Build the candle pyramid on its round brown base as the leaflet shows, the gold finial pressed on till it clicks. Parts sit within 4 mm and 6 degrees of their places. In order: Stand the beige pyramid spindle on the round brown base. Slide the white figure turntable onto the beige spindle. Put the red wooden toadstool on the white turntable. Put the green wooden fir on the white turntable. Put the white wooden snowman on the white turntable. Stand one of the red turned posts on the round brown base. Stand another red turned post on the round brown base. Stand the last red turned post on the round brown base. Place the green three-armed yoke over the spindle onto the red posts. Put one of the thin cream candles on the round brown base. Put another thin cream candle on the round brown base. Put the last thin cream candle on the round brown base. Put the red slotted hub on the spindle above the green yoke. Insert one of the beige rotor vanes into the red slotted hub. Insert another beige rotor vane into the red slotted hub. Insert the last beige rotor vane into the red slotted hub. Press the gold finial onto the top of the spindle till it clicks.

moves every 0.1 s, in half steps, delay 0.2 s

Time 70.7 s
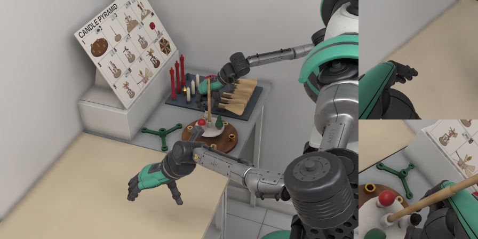C538 R511735571499600507403498523017t515524624i516570626m507542567r490541560l478540554e617686589 L471708443500600500594500465096t515512623i521394624m504394625r487393622l472396602e546631372

R469468548498500500500t500497500m499501504
R457476571r500500502
R446476589496500498500r500500502l500500502
R439476596r500500502
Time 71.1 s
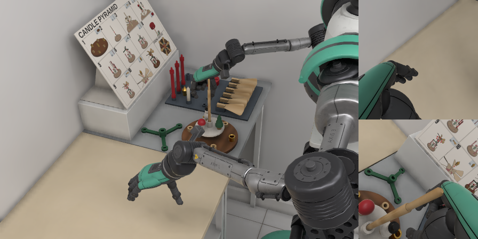C538 R505727581499600506403498523022t515521624i515573626m506543573r490541563l479539558e612683592 L471708442500600500594500465096t515512623i521394624m504394625r487393622l472396602e546631372

R439474598496500500500m500500501r500500502
R439474598r500500502
R439474596498500502500
R442476592498502500500
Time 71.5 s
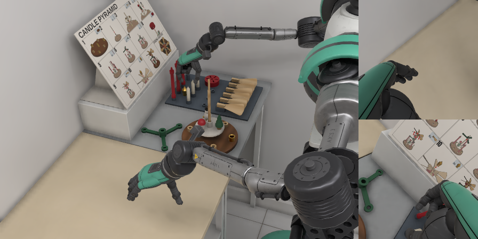C538 R492722602501600503403500523022t515521624i515573626m506543574r490540565l478539560e600678595 L471708443500600500594500465096t515512623i521394624m504394625r487393622l472396602e546631372

R448478585498502500500
R460488565
R473498544500500502500
R486512523
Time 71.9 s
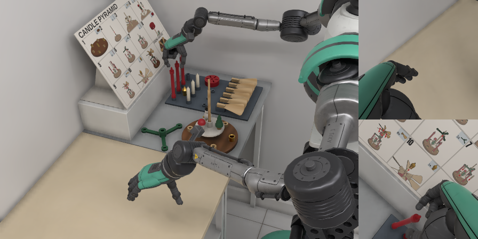C538 R480718620502600500403502523022t515521624i515573626m506543574r490540566l478539560e586671594 L471708443500600500594500465096t515512623i521394624m504394625r487393622l472396602e546631372

R495520510
R498514502
hold
hold
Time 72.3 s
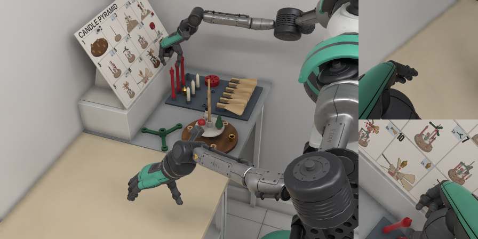C538 R479721622501600500403501523022t515521624i515573626m506543574r490540566l478539560e583670593 L471708443500600500594500465096t515512623i521394624m504394625r487393622l472396602e546631372

hold
R502514500t500501500i500498499
R502528498
R502532498
R502530500t500503500i500498500
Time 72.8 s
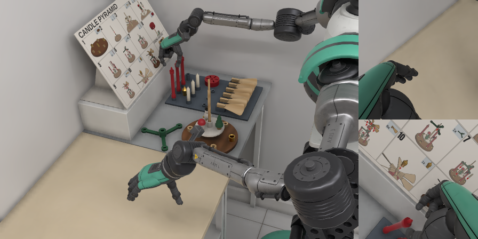C538 R479723622501600500403501523021t515521624i515572625m506543574r490540566l478539560e583671593 L471708443500600500593500465096t515512623i521394624m504394625r487393622l472396602e546631372

R500520500t500505500i500496500
R500510500
R500504500t500504500i500496500
R500504498t500504500i500496500
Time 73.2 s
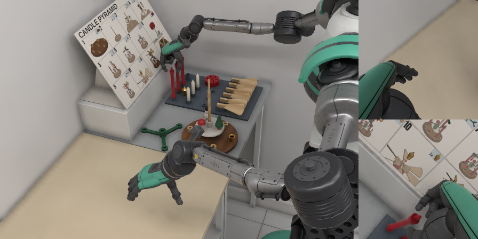C538 R479728622501600500403501523016t515525624i515569625m506543574r490540566l478539560e582672591 L471708443500600500593500465096t515512623i521394624m504394625r487393622l472396602e546631372

Rt500504500
Rt500504500i500496500
Rt500504500i500496500
R502500502t500504500i500496500
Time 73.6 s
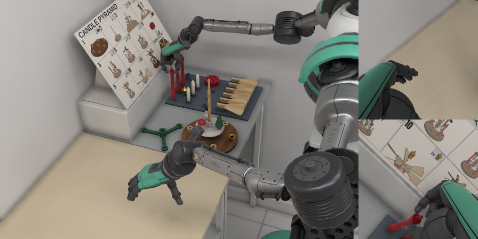C538 R479729622501600500403501523009t516530624i516565625m506543574r490540566l478539560e582672591 L471708443500600500593500465096t515512623i521394624m504394625r487393622l472396602e546631372

Rt499504500i500495500
Rt500503499i500497499
R500498500t501507498i501493498m500501498r500500498l501500498
R500486500t501511496i501489496m500500497r500500497
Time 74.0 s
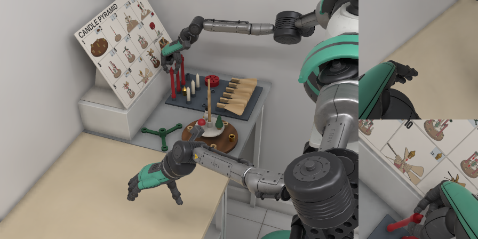C538 R479729622501600500403501523006t515532625i515563626m506543574r490540566l478539560e582672591 L471708443500600500593500465096t515512623i521394624m504394625r487393622l472396602e546631372

R500470496m500500497l501500497
R501456484t501512497i502489497m500500497r500500497
R504446468500500498500m500500497r500500497l501500497
R508440442m500500497
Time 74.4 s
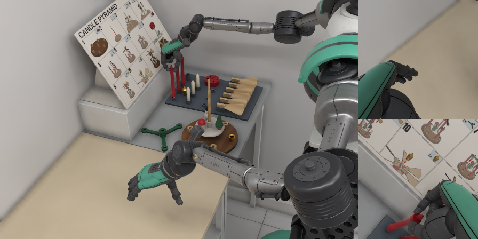C538 R479725621501600501403501523005t515533624i515562625m506543571r490540563l479539557e584671593 L471708443500600500593500465096t515512623i521394624m504394625r487393622l472396602e546631372

R512438415m500500497r500500497l500500498
R515436401i501488496m500500497l500500498e520504507
R515436395
R519440391m500500497r500501497l500501498
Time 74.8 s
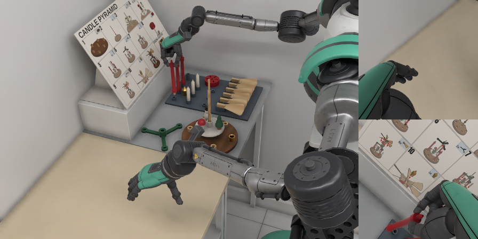C538 R481712607501600501403501524005t515534624i516562626m506544568r490540560l479539555e588673594 L471708443500600500594500465096t515512623i521394624m504394625r487393622l472396602e546631372

R525446391
R535460390
R545476389t501511496m500501498r500501499l500501499
R557492390
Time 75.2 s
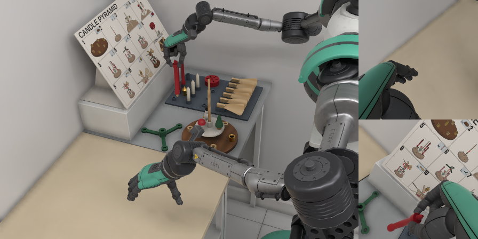C538 R486699584501600501403500524005t515533625i515562625m506544565r490541557l479540552e590675593 L471708443500600500593500465096t515512623i521394624m504394625r487393622l472396602e546630372

R565506394
R573520399498500498500i502489497r499502499l500501499
R574532405
R568548416
